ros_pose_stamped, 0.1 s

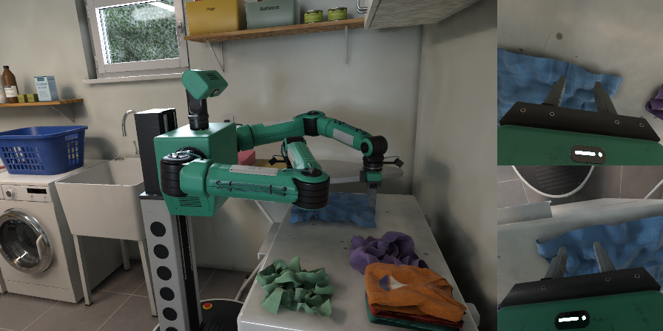R 391 100 69, 0 1 -100, 0 100 1, 47. L 673 91 65, 0 0 -100, 1 -100 0, 49. Base. Camera 538 -1163 551, -24 93 -26, 97 24 -6
right_pose: {position: {x: 0.3911, y: 0.0996, z: 0.0685}, orientation: {x: 0.000, y: -1.000, z: -0.005, w: 0.001}}
right_gripper: {position: 0.0474}
left_pose: {position: {x: 0.6731, y: 0.0909, z: 0.0653}, orientation: {x: -1.000, y: -0.005, z: 0.002, w: 0.002}}
left_gripper: {position: 0.0492}
base: {forward: 0.0000, left: 0.0000, turn_left: 0.000}

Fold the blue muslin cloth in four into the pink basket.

right_pose: {position: {x: 0.3944, y: 0.1240, z: 0.0831}, orientation: {x: 0.002, y: -1.000, z: -0.006, w: 0.000}}
right_gripper: {position: 0.0539}
left_pose: {position: {x: 0.6789, y: 0.1221, z: 0.0801}, orientation: {x: -1.000, y: -0.004, z: 0.002, w: 0.003}}
base: {forward: 0.0001, left: -0.0001, turn_left: 0.000}
